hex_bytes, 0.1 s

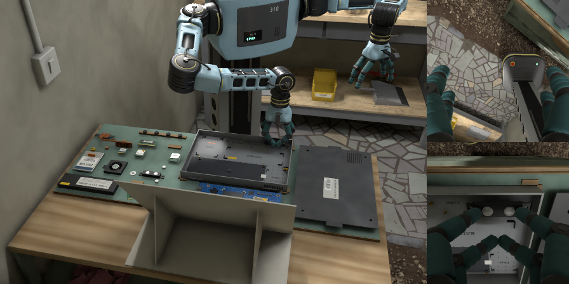R 186 862 1135, -3 99 -12, 98 0 -22, 39, tips 19 -27 131, 19 29 132, -19 7 126, -19 -7 126. L 509 706 1264, 0 100 0, -93 0 -36, 112, tips 19 66 131, 19 -66 131, -19 -66 131, -19 66 131. Base. Camera 925, -2 60 80, 100 3 0

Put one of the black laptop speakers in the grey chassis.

800800800800800800C7E800800800800800800800800800800800800800800800800800800000800800800800800800800800800800800800800800800
